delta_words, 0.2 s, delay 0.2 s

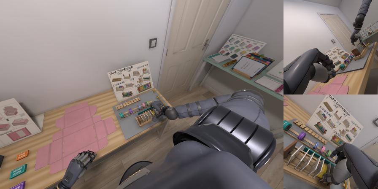R 91 642 400, -11 97 21, -44 -24 87, 35, tips 14 12 124, 15 81 126, 6 44 74, -10 40 66, -22 39 59. L -272 627 87, 35 62 70, -28 79 -55, 5, tips 15 -37 125, 21 -57 125, 4 -57 126, -13 -58 122, -28 -59 109. Base. Head -34 49. Camera 759, 0 75 66, 100 0 0

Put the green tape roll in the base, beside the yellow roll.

R left 14 up 20 away 52 ccw 1 close 1t500500500i500500500m499501501l500500500 L right 0 close 1t500500500i500500500m500501499r500499500l500500500 B500500500 E500500
